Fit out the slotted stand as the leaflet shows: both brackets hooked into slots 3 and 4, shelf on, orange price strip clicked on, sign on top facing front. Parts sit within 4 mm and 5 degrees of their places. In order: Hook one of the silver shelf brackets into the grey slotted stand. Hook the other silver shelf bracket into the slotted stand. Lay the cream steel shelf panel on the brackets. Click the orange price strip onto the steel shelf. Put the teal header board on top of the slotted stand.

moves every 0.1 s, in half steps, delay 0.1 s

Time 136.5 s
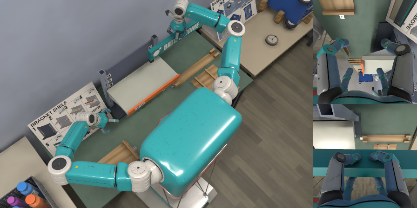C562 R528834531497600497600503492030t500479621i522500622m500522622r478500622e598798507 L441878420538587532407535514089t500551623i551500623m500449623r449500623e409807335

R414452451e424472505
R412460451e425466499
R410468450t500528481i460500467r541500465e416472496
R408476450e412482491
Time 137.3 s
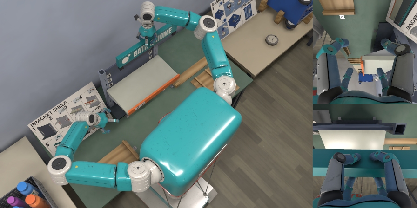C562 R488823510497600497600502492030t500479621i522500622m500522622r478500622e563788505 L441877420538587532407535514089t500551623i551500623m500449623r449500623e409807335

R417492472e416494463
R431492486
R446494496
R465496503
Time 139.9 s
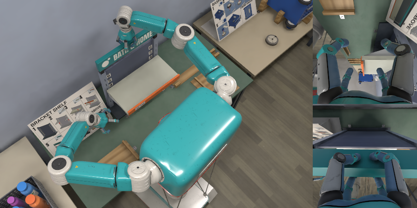C562 R465827508499600498600501493030t500479622i522500622m500522622r478500622e535788491 L441877420538587532407535514089t500551623i551500623m500449623r449500623e409807335

R503520496
R503520496
R502516498
R502508498
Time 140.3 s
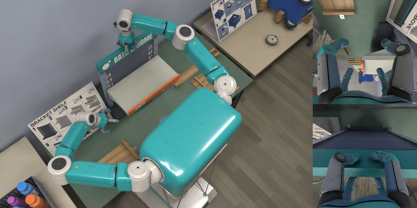C562 R465832508499600498600501493030t500479622i522500622m500522622r478500622e535791492 L441877420538587532407535514089t500551623i551500623m500449623r449500623e409807335

R502504498
hold
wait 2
Rt500515493i476499487m499475486r525499486
R502498498t500501500i499500500m500499500r501500500
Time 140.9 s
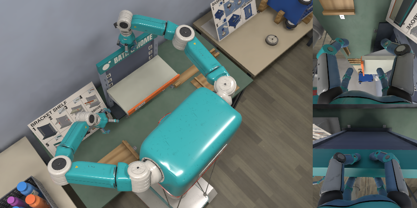C562 R465833508498600498600502493031t500478622i522500622m500522622r478500622e536791493 L441877420538587532407535514089t500551623i551500623m500449623r449500623e409807335

R502496498t500499500i501500500m500501500r499500500
hold
R503496496t500500499i501500500m500501500r499500500
Rt500498500i502500500m500502500r498500500
R502496498t500491500i508500500m500509500r491500500
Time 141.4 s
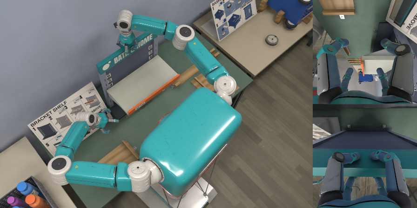C562 R465833508499600498600501493036t500476622i525500622m500525623r475500623e536791493 L441877420538587532407535514089t500551623i551500623m500449623r449500623e409807335

Rt500489501i510500501m500510500r490500500
Rm500507500r493500500
Rt500498501i503500501m500502500r498500500
hold
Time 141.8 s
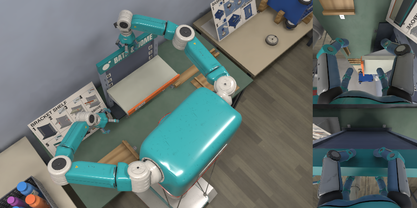C562 R465833508499600498600501493055t500466623i534500623m500534623r466500623e536791493 L441877420538587532407535514089t500551623i551500623m500449623r449500623e409807335

R502494498t500496500i505500500m500505500r495500500
R502484498t500494500i506500500m500506500r494500500
R502472498
R500458498
R503448496
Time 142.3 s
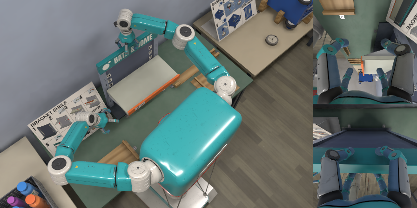C562 R465830508499600498600501493064t500461623i538500624m500538623r462500623e536790492 L441877420538587532407535514089t500551623i551500623m500449623r449500623e409807335

R514452488
R530462476t500496500i504500500m500504500r496500500
R553476459t500495500i506500500m500506500r494500500
R569488446
